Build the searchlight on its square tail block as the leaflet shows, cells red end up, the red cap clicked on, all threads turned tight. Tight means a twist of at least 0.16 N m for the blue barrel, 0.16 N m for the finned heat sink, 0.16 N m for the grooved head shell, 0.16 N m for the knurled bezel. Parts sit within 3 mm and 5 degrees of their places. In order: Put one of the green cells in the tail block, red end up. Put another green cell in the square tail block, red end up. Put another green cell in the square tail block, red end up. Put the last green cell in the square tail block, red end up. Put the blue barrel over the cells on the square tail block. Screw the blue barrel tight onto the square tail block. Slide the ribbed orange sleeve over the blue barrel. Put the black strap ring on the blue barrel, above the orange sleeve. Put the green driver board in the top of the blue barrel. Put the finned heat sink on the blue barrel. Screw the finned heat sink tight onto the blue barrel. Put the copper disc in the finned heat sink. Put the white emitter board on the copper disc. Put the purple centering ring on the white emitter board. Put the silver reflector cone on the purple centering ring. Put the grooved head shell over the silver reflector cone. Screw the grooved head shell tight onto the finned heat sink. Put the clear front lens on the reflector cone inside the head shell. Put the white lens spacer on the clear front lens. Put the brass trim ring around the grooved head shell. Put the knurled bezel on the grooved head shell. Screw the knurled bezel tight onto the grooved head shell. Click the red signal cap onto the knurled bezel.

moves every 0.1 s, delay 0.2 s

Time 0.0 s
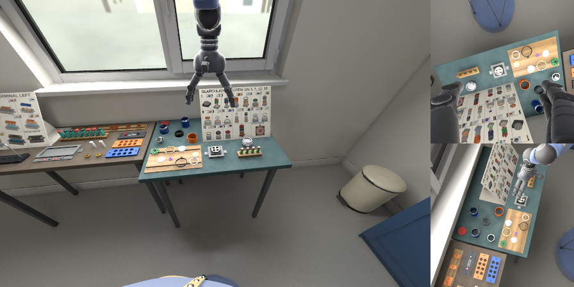C541 R497564389499600500402499521152t500408677i515590678m485590678e583460320 E513541

R499499499
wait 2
Re500499504
hold
Re501497506
R499501499e502497507
Re502494508
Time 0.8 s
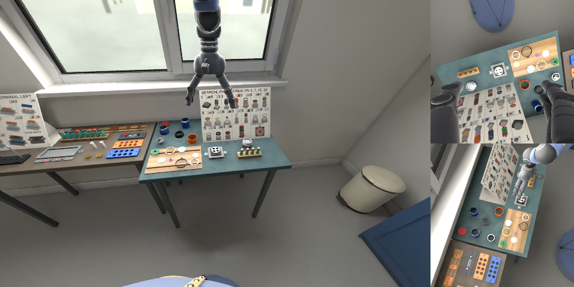C541 R497566389499600500402500521152t500408677i515590678m485590678e583461320 E513541

Re502495508
Re502494509
Re502493509
R499499500e502492510
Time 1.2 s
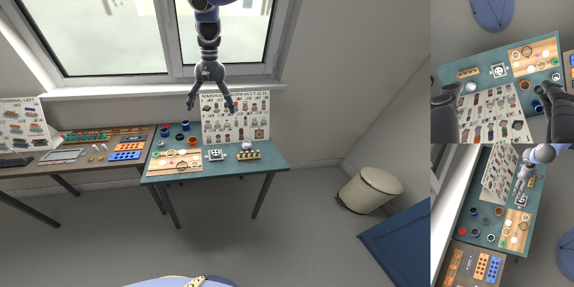C541 R497572388499600500402500521152t500408677i515590678m485590678e584464322 E513541

Re502492510
Re502492510
Re502492510
Re502492510
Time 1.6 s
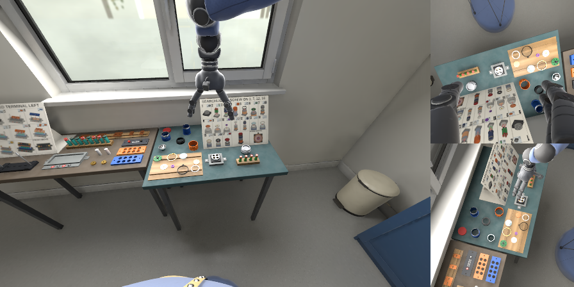C541 R497580389500600500402500521152t500408677i515590678m485590678e585469326 E513541

Re502492510
Re502492510
Re502492510
Re501492510
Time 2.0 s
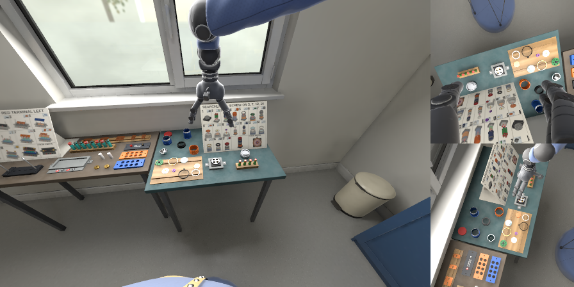C541 R497589389500600500402500521152t500408677i515590678m485590678e585473329 E513541

Re501492510
Re501492510
Re500492509
Re500493509
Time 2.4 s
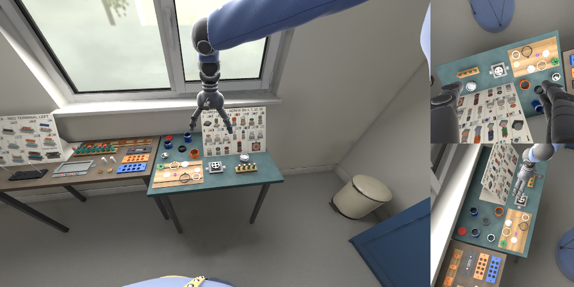C541 R497599388500600500402500521152t500408677i515590678m485590678e586478333 E513541

Re500493509
Re500492509
R499498499e500493508
Re500495507
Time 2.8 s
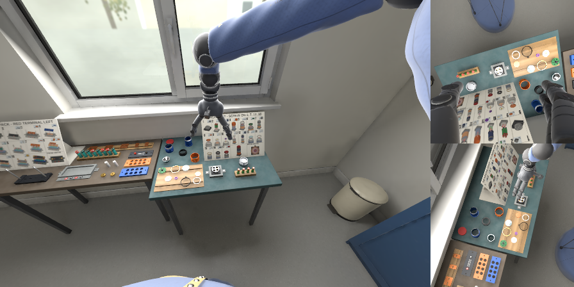C541 R497608388499600500402500521152t500408677i515590678m485590678e586483336 E513541

Re500496506
Re499497505
Re499498504
hold
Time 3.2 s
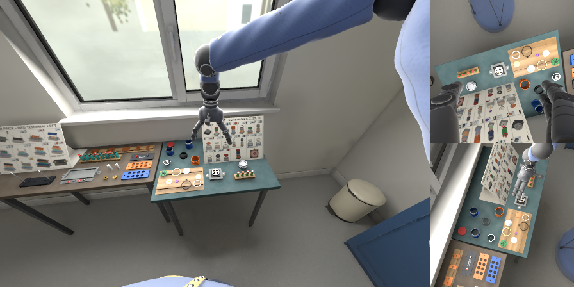C541 R497614388499600500402500521152t500408677i515590678m485590678e586487338 E513541

Re500500503
R499498499
hold
hold
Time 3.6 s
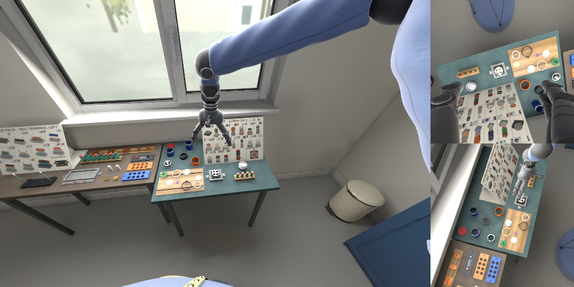C541 R497617388499600500402499521152t500408677i515590678m485590678e586488339 E513541

hold
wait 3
R501499500 B500500501
R503499500 B500500503
R504499499500501500500 B500500504
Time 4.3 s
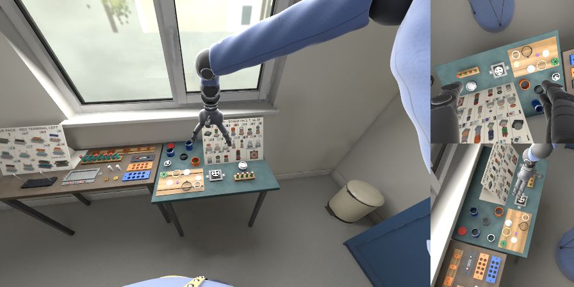C541 R497617388499600500402499521152t500408677i515590678m485590678e586488339 E513541

R505498499 B500500506
R507498499500502500500 B500500507
R509498499 B500500508
R511499499500502499500 B500500509
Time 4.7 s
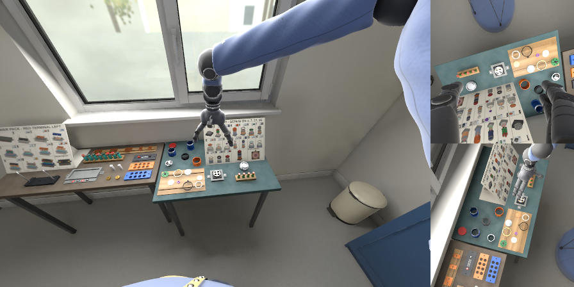C541 R499617388499600500402499522152t500408677i515590678m485590678e588488339 E513541

R512499499500502499500 B500500511
R513499498500503500500 B500500513
R515499498500503500500 B500500514
R517499498500503500500e514499495 B500500515
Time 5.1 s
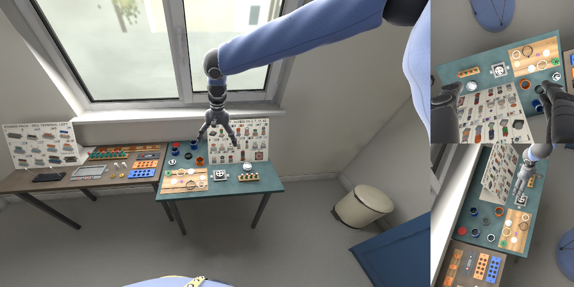C541 R505617388500600500403500525152t500408677i515590678m485590678e592488337 E513541

R518498498500503500500 B500500515
R520498498500503500500 B500500517
R521499497500504499500 B500500518
R522499497500504499500 B500500519
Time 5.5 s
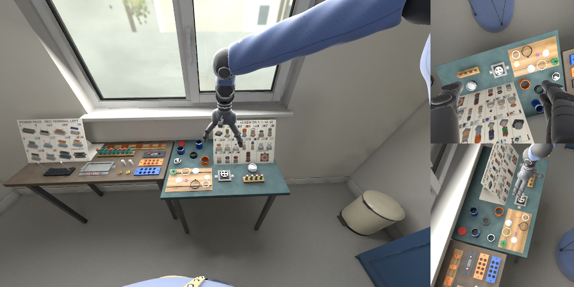C541 R512617388499600500404499530152t500408677i515590678m485590678e599488335 E513541

R522499497500504500500 B500500520
R524499496500504500500 B500500521
R525499495500504500500e520500491 B500500521
R526498495500505500500 B500500522
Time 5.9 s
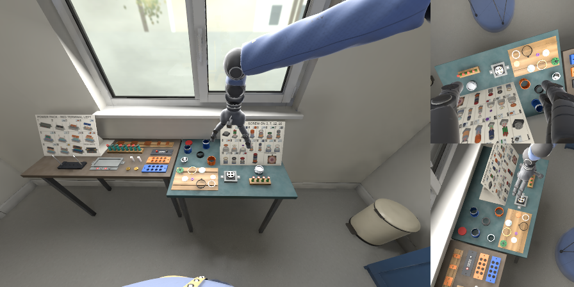C541 R522617387499600500406499535152t500408677i515590678m485590678e607488332 E513541

R526498494500505499500 B500500523
R527499493500505499500 B500500524
R527499493500505500500 B500500524
R528498493500505500500e523501487 B500500524
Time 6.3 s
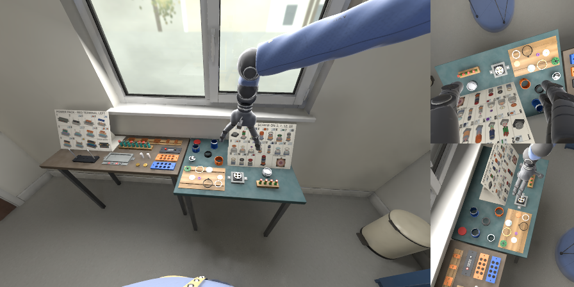C541 R533617385500600500409499541152t500408677i515590678m485590678e617488327 E513541

R529498492500505499500e522500486 B500500525
R528498491500505499500e522501486 B500500526
R528499490500505500500e524504485 B500500526
R528499490500505500500e525503484 B500500526
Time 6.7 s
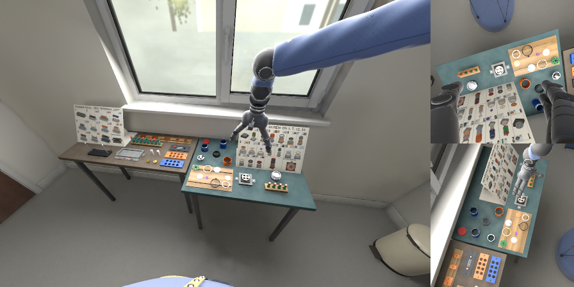C541 R546617382500600501412499548152t500408677i515590678m485590678e626488321 E513541

R529499489500505500500e524504484 B500500526
R528499489499505499500e524504484 B500500526
R528499488499505499500e523504483 B500500526
R527498488500505500500e523503481 B500500525
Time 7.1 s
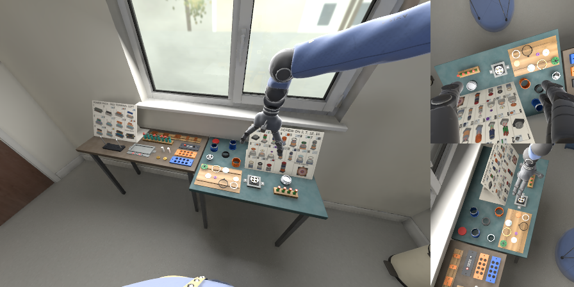C541 R558617378499600501416499554152t500408677i515590678m485590678e637489314 E513541

R528498487500505500500 B500500525
R527498486500505499500 B500500525
R526499487500505499500 B500500525
R525499486500505500500 B500500525
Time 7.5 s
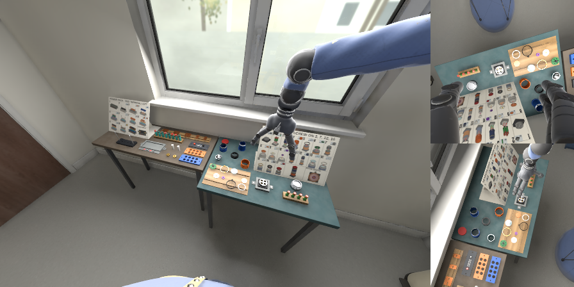C541 R570617373499600500420499560152t500408677i515590678m485590678e646490306 E513541

R525499486500505500500e520504480 B500500524
R524498486500505499500e518502480 B500500523
R522498486499505499500e516503482 B500500523
R521499486499504500500e517506481 B500500522
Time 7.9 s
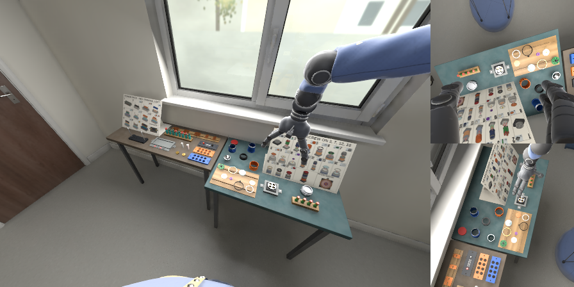C541 R581617367499600501425499566152t500408677i515590678m485590678e655492298 E513541

R521499486500504500500e517506481 B500500521
R520498486500504500500 B500500520
R518498486500504499500 B500500520
R517499487500504499500 B500500519
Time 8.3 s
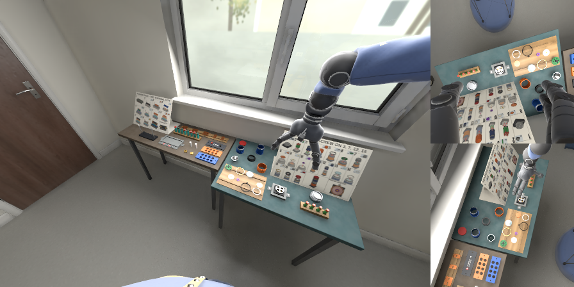C541 R590617362499600500429499570152t500408677i515590678m485590678e662493289 E513541

R516499488500504500500 B500500517
R515499488500503500500 B500500516
R514499488499503500500e510503485 B500500515
R512498489499503499500 B500500514
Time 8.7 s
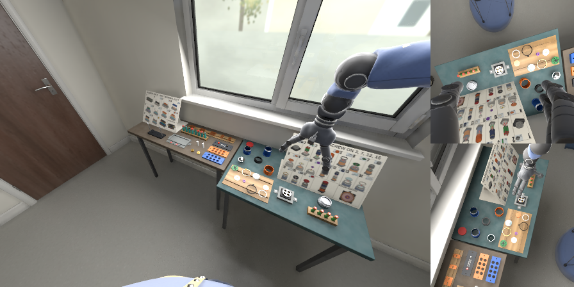C541 R598617357499600501433499574152t500408677i515590678m485590678e668495282 E513541

R510498490500502499500 B500500513
R509499491500502500500 B500500512
R509499492500502500500 B500500510
R508498493500502500500 B500500509
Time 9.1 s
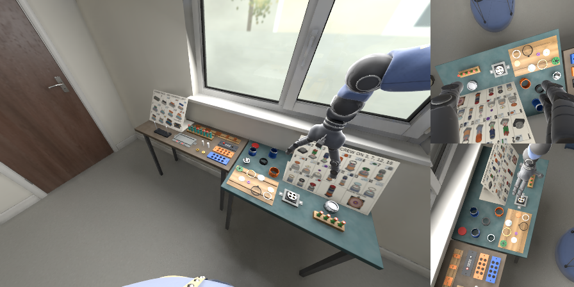C541 R603617353500600500436499577152t500408677i515590678m485590678e672496276 E513541

R506498493 B500500508
R504498494500501499500 B500500506
R503499496500501499500 B500500505
R502499497500501500500 B500500504
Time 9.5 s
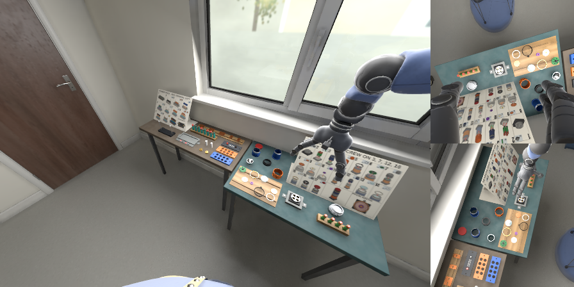C541 R607617350499600500438499578152t500408677i515590678m485590678e674498272 E513541

hold
hold
hold
E496500
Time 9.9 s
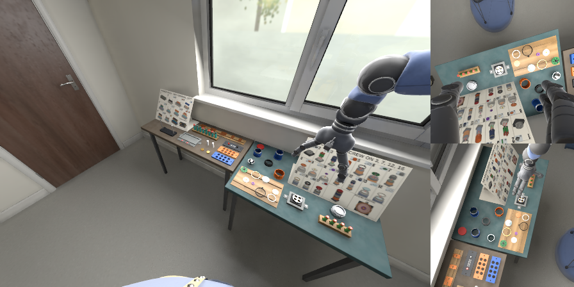C541 R608617349499600500438499579152t500408677i515590678m485590678e675498271 E513541

E477503
E447506
E412510
E384513
E370515
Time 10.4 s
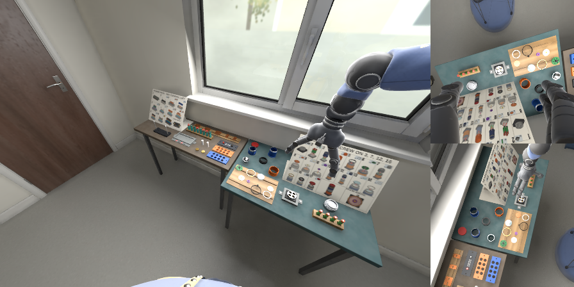C541 R598617357499600500433499574152t500408677i515590678m485590678e672498284 E508541

E374515
E395512
E429508
hold
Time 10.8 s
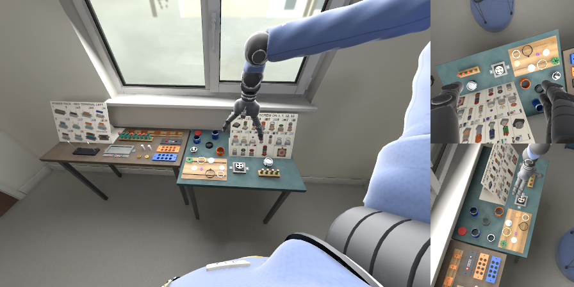C545 R524616388499600500405499532152t500408677i515590678m485590678e624497360 E479544

hold
hold
hold
hold
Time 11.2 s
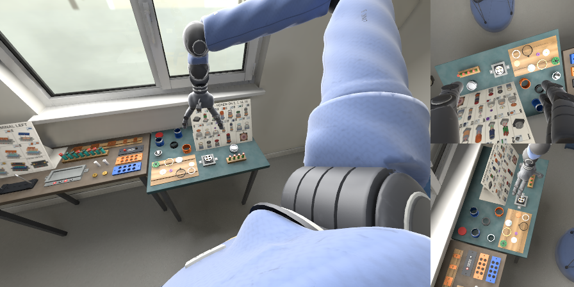C546 R486615389499600500400499509152t500408677i515590678m485590678e589496385 E466546

hold
R501497499500499500500t500501500i500499500m500499500
R503496499500497501500t500510500i500490500m500490500
R506498499499494502500t500512500i500488500m500488500
R509501499499492503500t500510499i500489499m500489499
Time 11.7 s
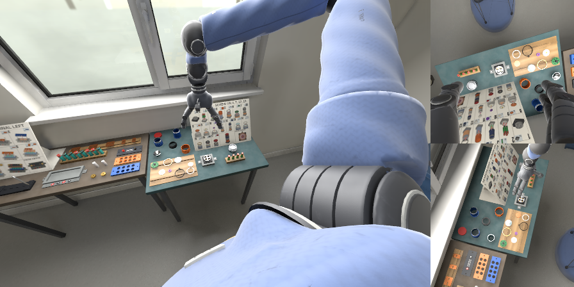C547 R485615389499600500400499507152t500409677i515589678m485589678e588496386 E465546

R511504499499490504500t500508499i500490499m500490499
R513505500499487504500t500507500i500489500m500489500
R515507500499485505500t500506500i500488500m500488500
R515509500499485505500t500506500i500488500m500488500e532521494
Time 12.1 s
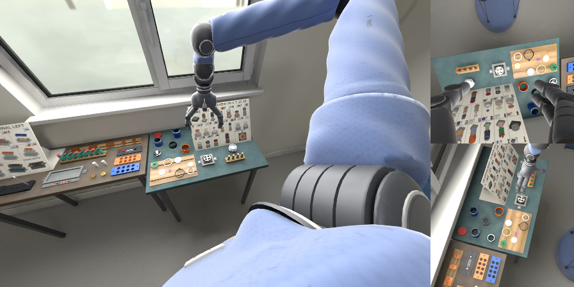C546 R489616389494600498400494494126t500424677i515573678m485573678e596500384 E465546

R516510500499484506500t500507500i500488500m500488500e533522492
R516511500499483506500t500508500i500488500m500488500e534529493
R517512499500483506500t500509500i500488500m500488500e536537493
R517513500500484506500t500509500i500488500m500488500e533536492
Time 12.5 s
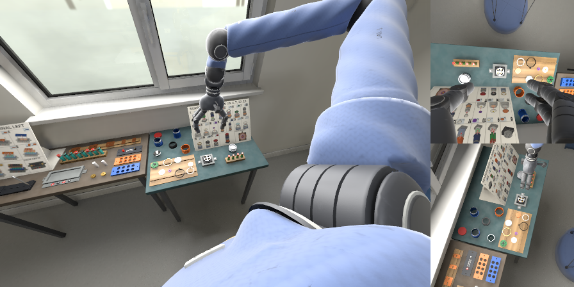C547 R495620390487599494405486472103t500432677i515558678m485558678e608507382 E465546

R517513500501484507500t500509500i500488500m500488500
R516514500501484507500t500510500i500488500m500488500e532533488
R516516500501484507500t500509500i500488500m500488500e532535487
R517517501501484507500t500511500i500488500m500488500e528534486
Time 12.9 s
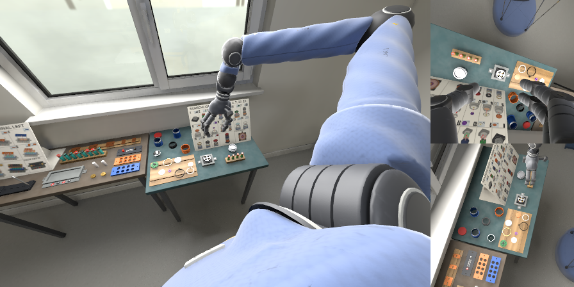C547 R502626390480597491416478450077t500443677i515543678m485543678e621521378 E465546

R517518500502484507500t500512500i500488500m500488500
R516518500502485507500t500512500i500488500m500488500
R515519500502486507500t500512500i500495500m500495500e525530484
R515520500502486507500t500512500i500495500m500495500
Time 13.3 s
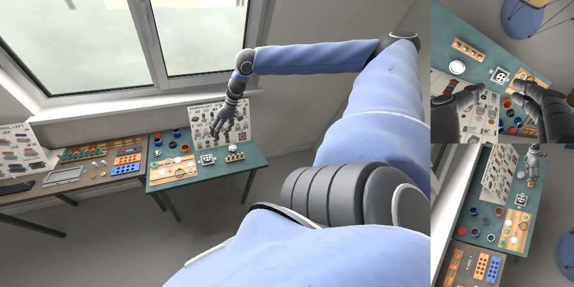C547 R509634391473595487433471431049t500457677i515528678m485528678e633534373 E465546

R514521500503487506500t500513500i500497500m500497500
R512520500503488506500t500501500i500499500m500499500
R511521499503489506500t500505498i500494498m500494498
R511522500503490506500t500504500i500499500m500499500
